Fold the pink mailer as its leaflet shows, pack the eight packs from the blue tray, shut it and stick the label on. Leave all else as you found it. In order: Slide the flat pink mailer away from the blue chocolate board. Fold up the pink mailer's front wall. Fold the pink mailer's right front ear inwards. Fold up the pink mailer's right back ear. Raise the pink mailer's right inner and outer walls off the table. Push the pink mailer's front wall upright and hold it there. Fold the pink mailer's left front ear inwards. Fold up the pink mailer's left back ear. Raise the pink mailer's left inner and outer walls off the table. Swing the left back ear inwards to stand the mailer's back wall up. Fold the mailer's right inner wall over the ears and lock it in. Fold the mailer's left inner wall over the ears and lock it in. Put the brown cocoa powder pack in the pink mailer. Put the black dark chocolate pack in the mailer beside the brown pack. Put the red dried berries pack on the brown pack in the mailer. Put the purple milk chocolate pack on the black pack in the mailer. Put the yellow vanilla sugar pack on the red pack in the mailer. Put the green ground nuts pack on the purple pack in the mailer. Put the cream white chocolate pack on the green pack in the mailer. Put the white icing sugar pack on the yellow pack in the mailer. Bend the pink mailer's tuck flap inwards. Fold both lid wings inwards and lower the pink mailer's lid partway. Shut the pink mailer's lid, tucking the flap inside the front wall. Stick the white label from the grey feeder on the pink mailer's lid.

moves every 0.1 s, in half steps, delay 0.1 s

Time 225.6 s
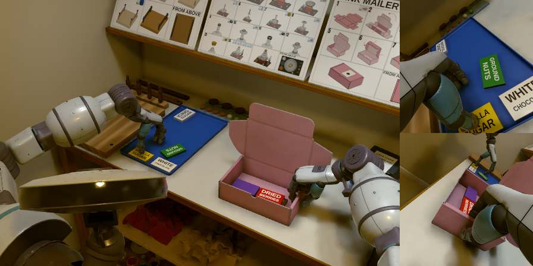C536 R580747504487599508416484553000t521551654i524577654m509556578e603706379 L456751588495600492440491421070t521488653i530397654m506399654e347715512

L496504498t500499500i500502500m500501500
L496504498500500500500t501492500i500505500m500503500
L497504496t501486499i500509499m500505499
L499504497500500500500t501486499i500509499m500505499
L500502500t500501500i500497500m500498500
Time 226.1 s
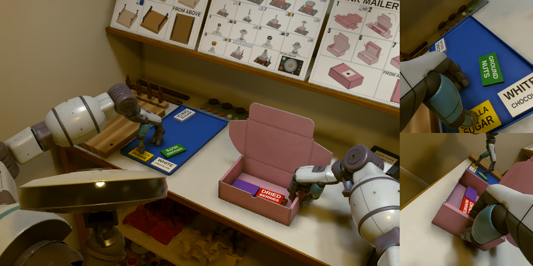C536 R580747504487599508416484553000t521551654i524577654m509556578e603706379 L455751587493599491440489421058t521482653i530404654m506403654e347714512

L499494502500500500500t500507501i500493501
L498484499t500509501
L490470488504500497500t500504500
L480464474508500493500t500500499
L466462460512500490500t500499500
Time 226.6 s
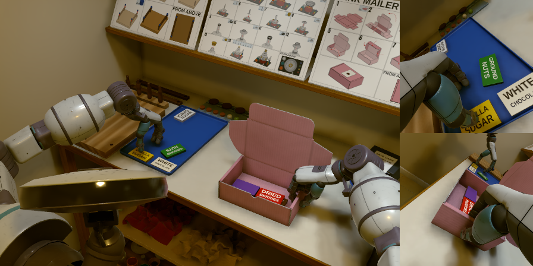C536 R580747504487599508416484553000t521551654i524576654m509556578e603706379 L454747586494599492439490421063t521484654i530401655m506401654e345713511

L465464455512500490500
L477476470
L492492489501500498500
hold
hold
